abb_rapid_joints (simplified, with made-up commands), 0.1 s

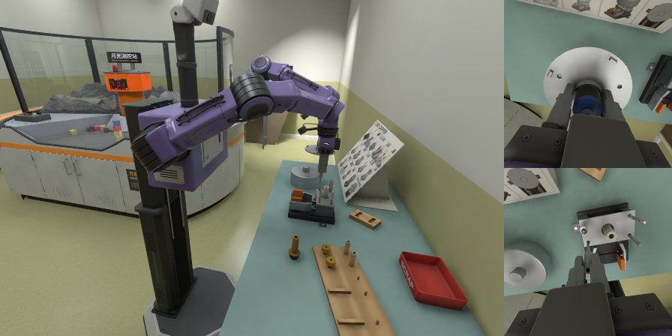R joints 124 -6 56 66 -16 -90 81, 525 67 163, 0 0 -100, 1 -100 0, 12. L joints 149 34 24 96 -20 -82 49, 521 282 180, 0 0 -100, 0 -100 0, 43. Torso joints 724. Base. Camera 466 -782 507, -22 89 -40, 97 24 2
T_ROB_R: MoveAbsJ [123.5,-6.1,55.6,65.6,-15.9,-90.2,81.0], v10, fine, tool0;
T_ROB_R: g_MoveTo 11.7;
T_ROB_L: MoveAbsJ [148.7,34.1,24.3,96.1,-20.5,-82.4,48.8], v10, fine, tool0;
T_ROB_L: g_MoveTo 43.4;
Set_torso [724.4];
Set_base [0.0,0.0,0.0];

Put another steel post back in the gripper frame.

T_ROB_R: MoveAbsJ [122.4,-6.3,54.7,66.2,-17.3,-87.9,80.4], v50, fine, tool0;
T_ROB_R: g_MoveTo 0.0;
T_ROB_L: MoveAbsJ [148.8,34.1,24.3,96.1,-20.4,-82.5,48.9], v10, fine, tool0;
T_ROB_L: g_MoveTo 33.3;
